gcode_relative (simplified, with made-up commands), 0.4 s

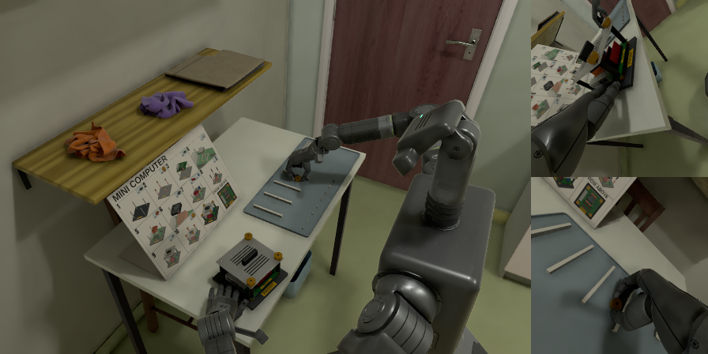R 508 -433 19, 0 0 -100, 98 18 0, 16, tips 15 30 124, 24 63 125, 6 61 125, -10 40 64, -21 40 58. L 425 193 -9, 20 0 -98, -35 93 -7, 30, tips 55 -104 74, 27 -143 97, 4 -153 102, -18 -145 97, -40 -123 85. Base. Camera 43 653 990, 37 -67 -64, -87 -49 0

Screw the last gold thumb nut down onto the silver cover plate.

T1 G91 G1 X-0.1 Y0.3 Z22.5 A0.0 B0.0 C0.0 S1.5
T1 M100 (index) -0.3 -1.2 -0.3
T1 M100 (middle) 0.1 -1.0 -0.5
T1 M100 (ring) 0.1 -0.1 -3.7
T1 M100 (little) 0.4 0.1 -3.0
T2 G91 G1 X0.0 Y0.0 Z0.0 A0.0 B0.0 C0.0 S14.6
